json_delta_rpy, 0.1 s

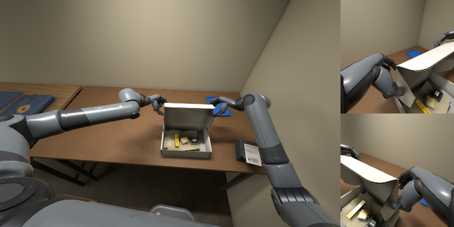R 621 -150 234, -16 54 -83, 93 36 6, 44, tips 16 16 124, 26 76 125, 6 77 124, -15 77 121. L 596 119 232, -5 -56 -83, -99 16 -5, 27, tips 16 -16 124, 26 -75 125, 6 -44 75, -13 -40 67. Base. Head 9 49. Camera 127 12 745, 65 10 -75, 15 -99 0

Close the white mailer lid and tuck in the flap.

{"right": {"position": {"x": -1.9, "y": 0.4, "z": -0.1}, "rotation": {"roll": 0.0, "pitch": -0.5, "yaw": 0.1}, "grip": 0.43, "thumb": {"thumb_x": 1.2, "thumb_y": 0.5, "thumb_z": 0.0}}, "left": {"position": {"x": -1.6, "y": -0.9, "z": 0.0}, "rotation": {"roll": 0.1, "pitch": -0.5, "yaw": 0.4}, "grip": 0.27}}
